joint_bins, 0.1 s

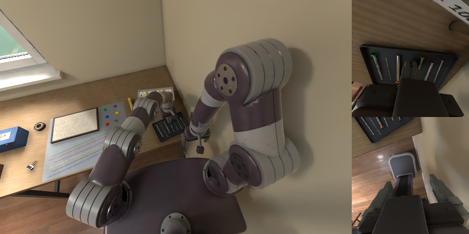R joints -12 -3 36 138 0 10 12, 243 -153 243, 0 0 -100, 0 -100 0, 94. L joints -28 87 5 45 5 49 35, 502 -69 31, -11 -2 -99, 18 -98 0, 5. Torso joints 830. Camera 10 -15 891, 51 -10 -86, -20 -98 0

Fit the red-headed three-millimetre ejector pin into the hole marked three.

128 128 128 128 128 128 128 255 127 104 139 150 125 107 126 0 128
